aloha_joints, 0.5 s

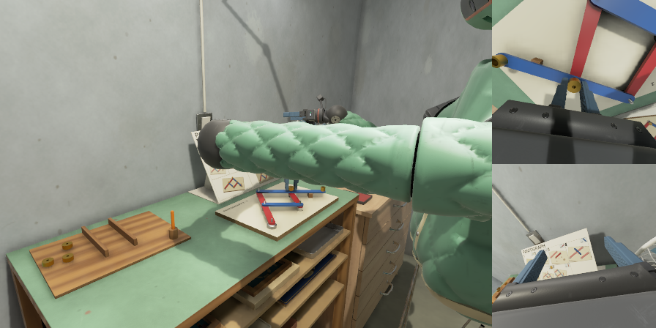R joints -28 57 47 127 49 -34 -145, 623 -667 1183, 100 -3 -7, -5 -97 -23, 110. L joints 88 -12 -97 88 -93 84 -141, 545 -411 939, 0 0 -100, 88 48 0, 23. Torso joints 685. Camera 308 676 1345, 35 -89 -28, -93 -37 0
[1.527, -0.215, -1.685, 1.532, -1.617, 1.459, -2.458, 0.21, -0.484, 0.989, 0.820, 2.214, 0.852, -0.602, -2.539, 1.00, 0.685]

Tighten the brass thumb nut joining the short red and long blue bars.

[1.530, -0.217, -1.680, 1.532, -1.619, 1.469, -2.579, 0.00, -0.483, 0.993, 0.824, 2.215, 0.855, -0.606, -2.537, 1.00, 0.682]
